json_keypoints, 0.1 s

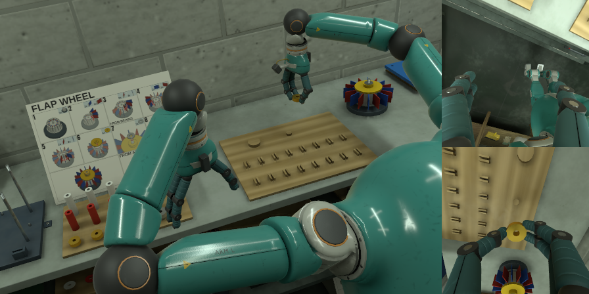R 581 -193 138, 1 1 -100, 100 -9 1, 23, tips 0 -20 145, 12 20 146, -12 21 146. L 311 319 209, 0 0 -100, 0 -100 0, 126, tips 0 75 145, 12 -74 147, -12 -74 147. Base. Camera -270 594 777, 71 -41 -57, -57 -81 -13
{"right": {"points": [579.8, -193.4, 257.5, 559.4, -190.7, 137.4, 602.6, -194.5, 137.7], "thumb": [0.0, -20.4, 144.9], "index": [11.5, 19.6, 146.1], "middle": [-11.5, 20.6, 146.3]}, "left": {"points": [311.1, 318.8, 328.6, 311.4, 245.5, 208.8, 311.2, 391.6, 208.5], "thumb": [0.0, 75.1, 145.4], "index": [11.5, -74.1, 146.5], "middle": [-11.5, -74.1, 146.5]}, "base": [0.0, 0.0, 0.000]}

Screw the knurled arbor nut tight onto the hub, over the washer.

{"right": {"points": [568.1, -260.1, 256.7, 554.6, -258.7, 136.6, 583.5, -260.7, 136.8], "thumb": [0.0, -5.6, 139.3], "index": [11.5, 8.1, 142.4], "middle": [-11.5, 8.6, 142.5]}, "left": {"points": [311.2, 318.8, 328.4, 311.3, 245.7, 208.5, 311.1, 391.8, 208.4]}, "base": [0.2, 0.1, 0.000]}
